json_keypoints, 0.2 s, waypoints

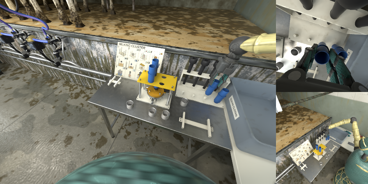R 703 -443 180, 0 0 -100, -26 -97 0, 37. Camera 131 7 623, 70 7 -71, 10 -100 0
{"arm": {"points": [702.4, -442.6, 299.5, 710.0, -414.9, 179.6, 695.2, -470.2, 179.5]}}

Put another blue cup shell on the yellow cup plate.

{"arm": {"points": [700.4, -427.2, 347.9, 706.5, -404.4, 227.9, 694.3, -450.4, 228.0]}}
